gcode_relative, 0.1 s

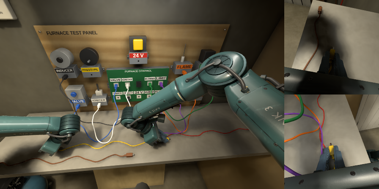R 422 -101 21, 7 -69 -72, -99 -11 1, 13. L 383 396 16, 2 71 -70, 100 -3 0, 13. Base. Head 0 35. Camera 117 0 477, 82 0 -58, 0 -100 0

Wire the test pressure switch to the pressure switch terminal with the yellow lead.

T1 G91 G1 X0.0 Y0.0 Z0.0 A0.0 B0.0 C0.0 S0.0
T2 G91 G1 X0.0 Y0.0 Z0.0 A0.0 B0.0 C0.0 S0.0
